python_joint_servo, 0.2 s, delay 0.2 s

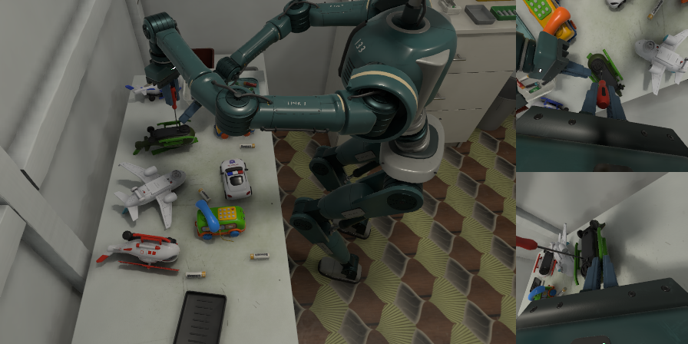R joints 80 0 -101 63 -111 17 53, 591 196 826, 45 74 -50, 56 -67 -49, 6. L joints 97 32 -84 65 -91 101 -160, 582 239 946, 2 5 -100, 22 98 5, 17. Torso joints 288. Base. Camera 77 891 1614, 22 -58 -79, -93 -36 0
right.servo_j([1.394, 0.007, -1.755, 1.106, -1.936, 0.297, 0.926])
right.gripper.move(0.006)
left.servo_j([1.689, 0.554, -1.473, 1.131, -1.595, 1.772, -2.785])
left.gripper.move(0.017)
torso.move(0.288)
base.move(0.000, 0.000, 0.000)

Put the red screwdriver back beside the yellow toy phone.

right.servo_j([1.455, -0.021, -1.823, 1.071, -1.886, 0.275, 0.742])
right.gripper.move(0.000)
left.servo_j([1.759, 0.601, -1.495, 1.150, -1.551, 1.810, -2.809])
left.gripper.move(0.008)
